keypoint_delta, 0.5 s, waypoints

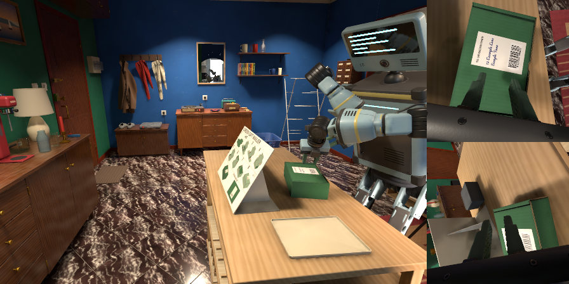R 549 342 1121, -64 61 47, 63 76 -12, 20. L 434 378 992, 9 86 49, 98 0 -18, 37. Base. Camera 1351, 0 28 96, 100 1 0

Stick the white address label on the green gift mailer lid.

R500501500 L478465427503500500495500502 B500500500
